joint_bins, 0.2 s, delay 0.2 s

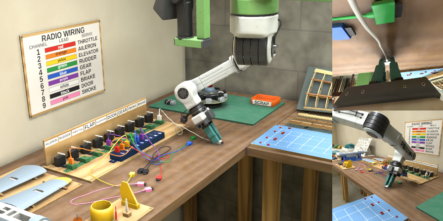R joints 70 80 -120 86 -95 94 6, 614 -234 20, -56 -13 -82, 23 -97 0, 17. Torso joints 506. Base. Camera -406 1360 756, 59 -74 -31, -79 -61 -3

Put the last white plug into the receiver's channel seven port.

132 138 139 154 125 129 125 0 128 128 128 128
